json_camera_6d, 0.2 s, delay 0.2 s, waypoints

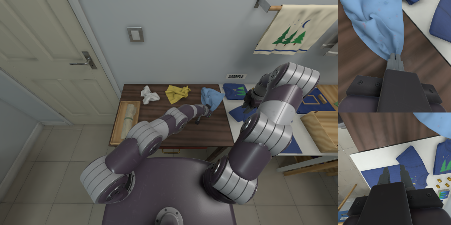R 457 -21 798, 0 54 84, 2 -84 54, 30. L 285 -12 970, 50 1 87, 68 62 -40, 2. Base. Head 0 57. Camera 1616, 0 -54 -84
{"right": {"position": [0.457, -0.021, 0.798], "rotation": [-1.000, -0.013, 0.014, 0.018, -0.844, 0.537], "gripper": 0.030}, "left": {"position": [0.285, -0.012, 0.970], "rotation": [0.537, -0.788, -0.301, 0.680, 0.616, -0.398], "gripper": 0.002}, "base": [0.000, 0.000, 0.000], "head": [0.002, 1.001]}

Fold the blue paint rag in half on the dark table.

{"right": {"position": [0.452, -0.019, 0.799], "rotation": [-1.000, -0.019, 0.016, 0.024, -0.845, 0.535], "gripper": 0.030}, "left": {"position": [0.247, 0.030, 0.935], "rotation": [0.593, -0.768, -0.241, 0.656, 0.635, -0.409], "gripper": 0.000}, "base": [0.000, 0.001, 0.000], "head": [0.018, 1.001]}
